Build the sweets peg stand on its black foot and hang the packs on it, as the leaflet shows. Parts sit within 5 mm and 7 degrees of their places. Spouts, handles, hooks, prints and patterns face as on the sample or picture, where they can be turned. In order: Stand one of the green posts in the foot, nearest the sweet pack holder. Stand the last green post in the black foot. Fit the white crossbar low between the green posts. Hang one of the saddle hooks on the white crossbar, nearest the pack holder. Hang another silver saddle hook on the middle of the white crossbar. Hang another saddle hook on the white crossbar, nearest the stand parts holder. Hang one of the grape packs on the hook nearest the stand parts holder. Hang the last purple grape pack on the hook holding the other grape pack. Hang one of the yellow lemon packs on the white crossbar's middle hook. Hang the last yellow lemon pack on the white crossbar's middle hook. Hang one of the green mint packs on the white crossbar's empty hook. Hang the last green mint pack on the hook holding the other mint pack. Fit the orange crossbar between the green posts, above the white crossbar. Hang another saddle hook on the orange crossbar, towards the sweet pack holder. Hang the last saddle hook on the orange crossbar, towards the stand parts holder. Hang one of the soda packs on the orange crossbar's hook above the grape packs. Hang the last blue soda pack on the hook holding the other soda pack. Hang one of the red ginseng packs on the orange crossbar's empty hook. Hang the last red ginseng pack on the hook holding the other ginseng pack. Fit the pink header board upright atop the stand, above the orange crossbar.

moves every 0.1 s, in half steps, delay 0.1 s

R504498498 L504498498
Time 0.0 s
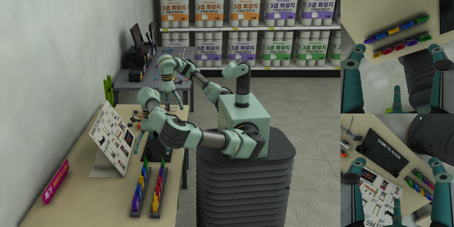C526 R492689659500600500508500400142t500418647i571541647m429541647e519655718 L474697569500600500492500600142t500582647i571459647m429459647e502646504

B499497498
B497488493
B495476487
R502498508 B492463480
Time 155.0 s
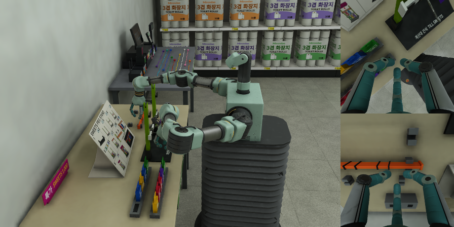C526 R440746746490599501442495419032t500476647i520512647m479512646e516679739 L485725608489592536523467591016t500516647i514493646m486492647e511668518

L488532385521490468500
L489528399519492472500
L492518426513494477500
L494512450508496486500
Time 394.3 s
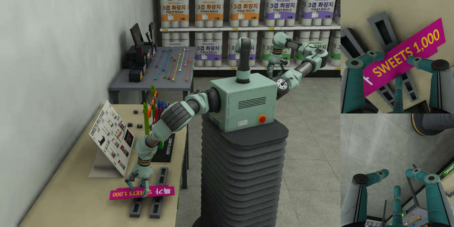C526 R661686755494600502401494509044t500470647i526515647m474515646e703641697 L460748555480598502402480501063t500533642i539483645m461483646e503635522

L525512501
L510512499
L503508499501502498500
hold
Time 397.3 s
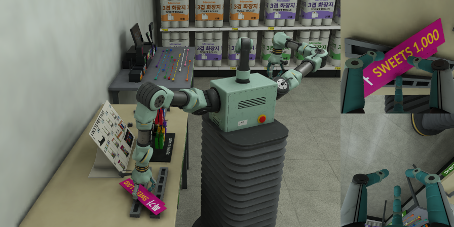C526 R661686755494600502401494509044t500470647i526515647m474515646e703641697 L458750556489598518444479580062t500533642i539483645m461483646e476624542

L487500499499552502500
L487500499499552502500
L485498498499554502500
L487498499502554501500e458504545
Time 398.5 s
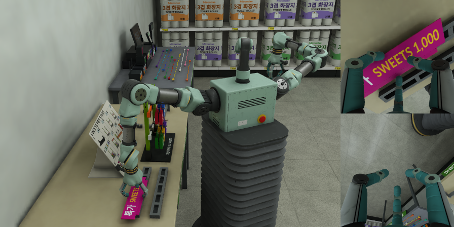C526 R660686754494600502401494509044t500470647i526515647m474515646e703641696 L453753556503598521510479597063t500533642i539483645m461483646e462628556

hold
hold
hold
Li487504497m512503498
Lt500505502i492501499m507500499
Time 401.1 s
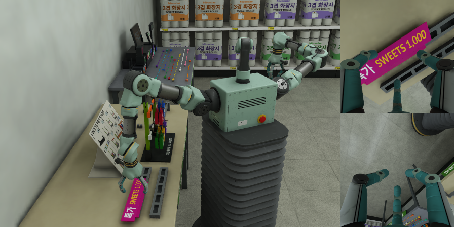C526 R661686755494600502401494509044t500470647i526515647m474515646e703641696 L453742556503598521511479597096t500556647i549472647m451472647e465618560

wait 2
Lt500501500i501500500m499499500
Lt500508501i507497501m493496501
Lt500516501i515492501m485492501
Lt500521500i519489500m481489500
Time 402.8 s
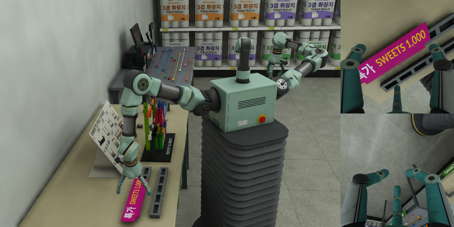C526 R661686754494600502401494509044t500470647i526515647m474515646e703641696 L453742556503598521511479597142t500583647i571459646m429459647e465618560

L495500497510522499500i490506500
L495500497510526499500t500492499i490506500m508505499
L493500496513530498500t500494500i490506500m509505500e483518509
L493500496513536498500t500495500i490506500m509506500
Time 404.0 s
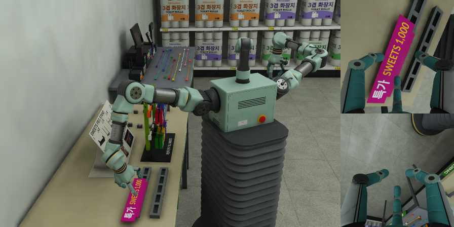C526 R660686754494600502401494509044t500470647i526515647m474515646e703641696 L449742555526590536564456563069t500549647i533481647m465480647e456630563

L489500498520552498500t500488500i489506500m511506500e476542514
L488500497520552498500t500488500i495503500m511506500
L489500498520550498500t500487500i495503500m505503500
L489502498520550498500t500487500i497502500m505503500
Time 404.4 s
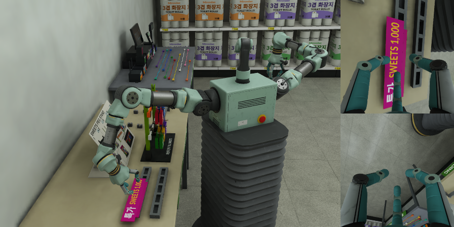C526 R660686754494600502401494509044t500470647i526515647m474515646e703641696 L448743555538585537579449535042t500535647i522487647m478487647e453637565

L489502498520550498500t500497499i495503498m505503498e483538513
L488500497520550498500t500489495i483510492m517510492e484536516
L489500498520550498500t500497499i497501499m503502499
L489500498520550498500t500488497i490506495m510506495
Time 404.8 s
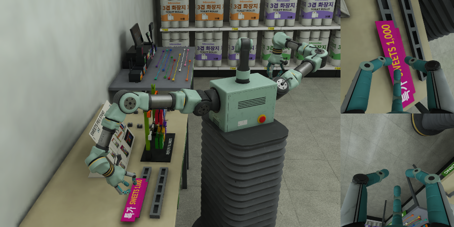C526 R660686754494600502401494509044t500470647i526515647m474515646e703641696 L446743555550580533584446505018t500523644i512493643m488493643e450643566

L489500498522550499500t500503503i508495504m492495504
L489500498522552499500t500500501i501500501m499499501
L489500498520552498500t500503502i508495504m491495504
L489500498519552499500
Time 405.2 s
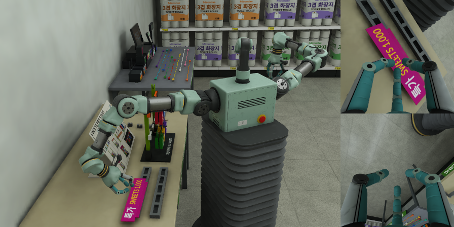C526 R660686754494600502401494509044t500470647i526515647m474515646e703641696 L444743555559576527580446474020t500522646i514492645m486492645e448648567

L490500501519550499500
L491500499520550498500
L491500499520550498500e489522515
L491500499520550498500e489518519
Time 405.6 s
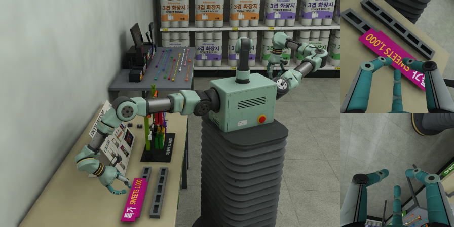C526 R660686754494600502401494509044t500470647i526515647m474515646e703641696 L442743555566573516568450446027t500522646i518489647m481489647e447652569

L489498498520550498500e492510521
L491500499520550498500e493510517
L491500499517548498500e492506518
L493502500517546498500e490504525
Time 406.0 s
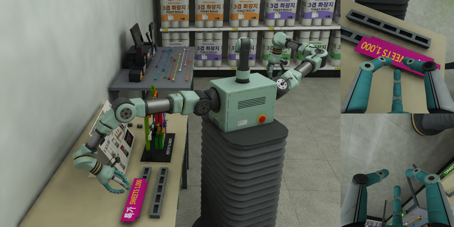C526 R660686755494600503401494509044t500470647i526515647m474515646e703641696 L441744554570571505548457424028t500522646i518489647m481489647e446654572

L493506500514540499500
L496516500513534498500
L498532499509522501500
L499544497
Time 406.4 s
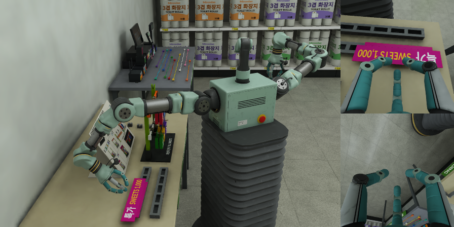C526 R660686754494600502401494509044t500470647i526515647m474515646e703641696 L439745554571570494529464411028t500522646i518489647m481489647e444655576

L501546498
L501540498500500500500
L503524499
hold
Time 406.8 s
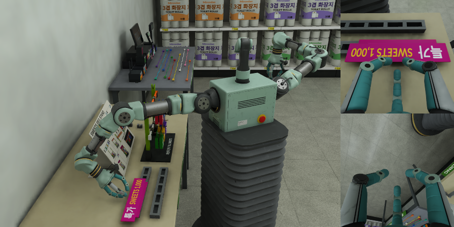C526 R660686754494600503401494509044t500470647i526515647m474515646e703641696 L439753554571570493526465410028t500522646i518489647m481489647e444662576

hold
hold
hold
hold
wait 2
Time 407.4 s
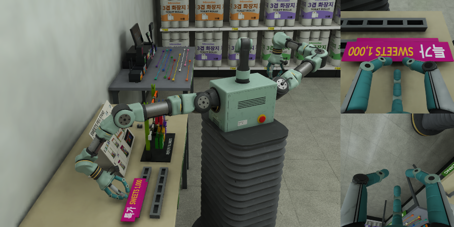C526 R660686754494600502401494509044t500470647i526515647m474515646e703641696 L439754554571570493526465410028t500522646i518489647m481489647e444662576

hold
L508502498
L515508497
L524512495
L528514495
L528510495
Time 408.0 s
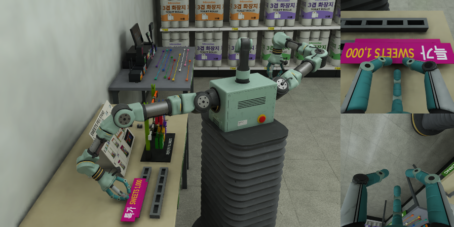C526 R660686754494600502401494509044t500470647i526515647m474515646e703641696 L442756554571570493526465410028t500522646i518489647m481489647e444662577

L528506495
L525502496
L525500496
L524498495
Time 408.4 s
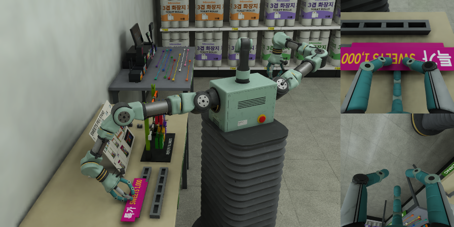C526 R660686754494600502401494509044t500470647i526515647m474515646e703641696 L446757553571570493527465410028t500522646i519489647m481489647e443660578

L521498496
L515498497
hold
hold
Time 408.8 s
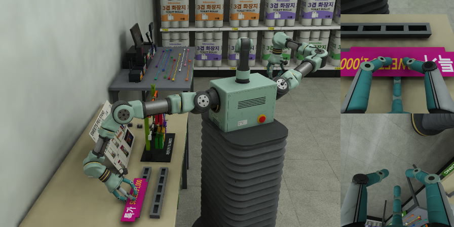C526 R660686754494600502401494509044t500470647i526515647m474515646e703641696 L449757553571570493527465410028t500522646i519489647m481489647e443659578

Li501500500
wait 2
Lt500495500i496503500m505503500
hold
Lt500495500i495502500m505503500
Lt500495500i494502499m501501499
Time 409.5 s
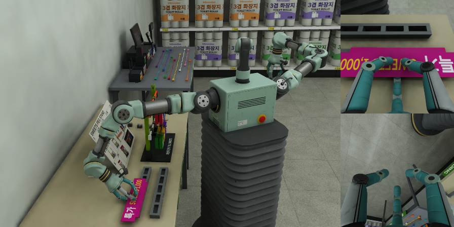C526 R660686754494600502401494509044t500470647i526515647m474515646e703641696 L449757553571570493526465410021t500517647i517491647m484491647e443659578

Lt500495500i494502499m501500499
L501500498501500503500t500495500i494502499
Lt500494499i494502499
Lt500493499i495502500
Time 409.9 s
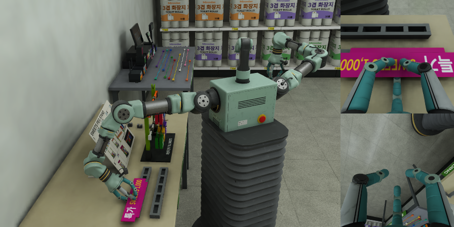C526 R661686755494600502401494509044t500470647i526515647m474515646e703641696 L449756553570571493526465410017t500514648i513494647m483489647e443658579

Lt500493499i494502500
Lt500493499
Lt500492499i493502499
Lt500492499i492503499m502503499
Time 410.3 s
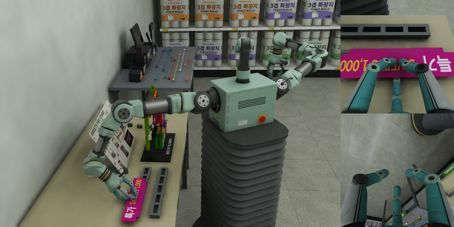C526 R661686755494600502401494509044t500470647i526515647m474515646e703641696 L449756553570571492526464410014t500512649i511495648m482488648e443658579

Lt500491495i490504494m509507495
Lt500480487i478511483m523515485
Lt500472479i469516471m535522473
Lt500471479i469516471m536523471
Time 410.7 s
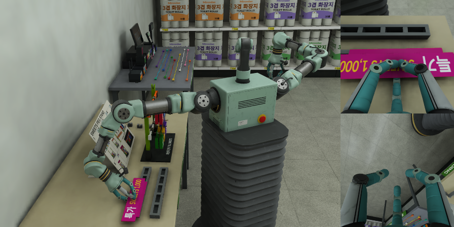C526 R661686755494600502401494509044t500470647i526515647m474515646e703641696 L449756553571570492526464410005t500508646i504499644m484489647e443658579

hold
Li471515473
L500502500e497498510
L502496501e494494518
L503488499
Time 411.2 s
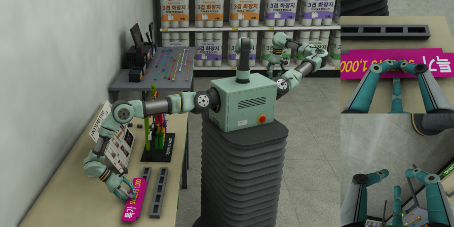C526 R661686754494600502401494509044t500470647i526515647m474515646e703641696 L449756553571570492526464410004t500508646i504499643m485490647e443658580

L504480500
L504476500
L504474500
L504472500
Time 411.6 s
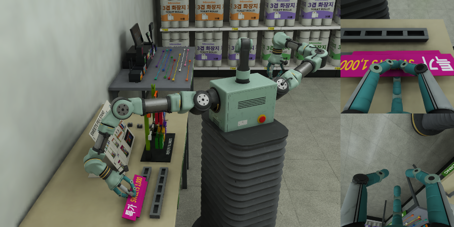C526 R661686755494600502401494509044t500470647i526515647m474515646e703641696 L450752553571570493526464410001t500508646i505500644m489493645e442656582

L503470499m529517474
L503468499m528516475e498472527
L501464498m528516476e495478532
L501462498e496478535
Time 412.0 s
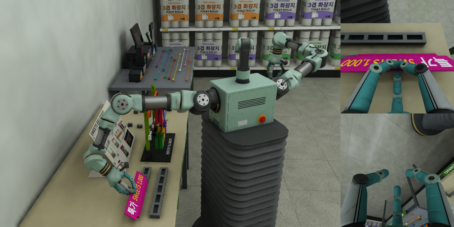C526 R660686754494600503401494509044t500470647i526515647m474515646e703641696 L451748553570571493527465410000t500507646i504500644m491495643e442652585

L501462498t500475483i473514477m525514480
L503472499t500481488i479511484m519511487
L504482498
Lt500478485i476512480m522513483
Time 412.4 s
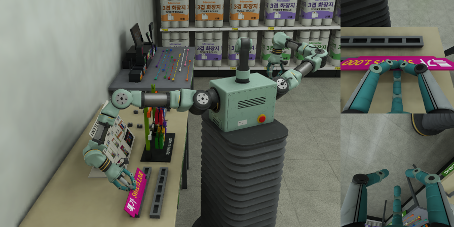C526 R660686755494600502401494509044t500470647i526515647m474515646e703641696 L450742553570571493527465410000t500507646i504499644m491495643e442648590

Lt500475483i473514476m525514480
L501496498t500473481i470516473m527516477
hold
hold
L498486499501500503500
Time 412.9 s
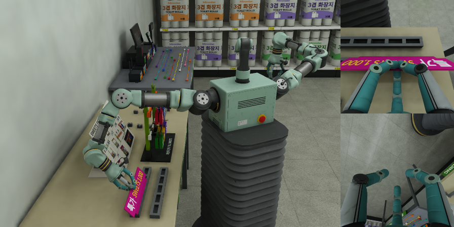C526 R660686754494600503401494509044t500470647i526515647m474515646e703641696 L451742553570571493527465410000t500507646i504499644m491495643e442647590

L493474500500500507500
L485448503502500513500
L478426506502500520500
L474406506504500525500
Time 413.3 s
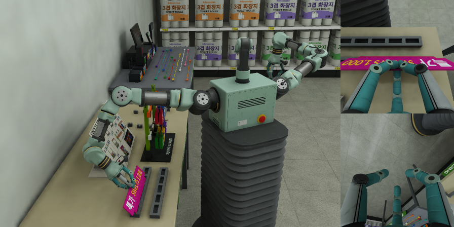C526 R660686754494600503401494509044t500470647i526515647m474515646e703641696 L449737553567574494528467410000t500507646i504499644m491495643e442641593

L471394506504500530500
L471388506504500530500
L470388508503500532500
L472388512504500530500
